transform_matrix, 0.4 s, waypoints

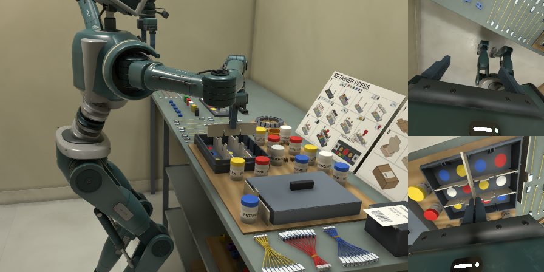R 383 -258 128, 0 0 -100, 16 99 0, 2. L 240 258 324, 0 0 -100, 0 -100 0, 110. Base. Camera -271 -1431 566, 40 85 -34, 91 -41 4
right matrix: -0.987 0.161 0.003 0.383 0.161 0.987 0.001 -0.258 -0.003 0.001 -1.000 0.128; gripper: 0.002
left matrix: 1.000 0.000 0.000 0.240 0.000 -1.000 0.000 0.258 0.000 0.000 -1.000 0.324; gripper: 0.110
base: 0.000 0.000 0.000

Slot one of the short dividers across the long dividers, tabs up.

right matrix: -0.987 0.162 0.004 0.383 0.162 0.987 0.001 -0.258 -0.004 0.002 -1.000 0.083; gripper: 0.000
left matrix: 1.000 0.000 0.000 0.240 0.000 -1.000 0.000 0.258 0.000 0.000 -1.000 0.325
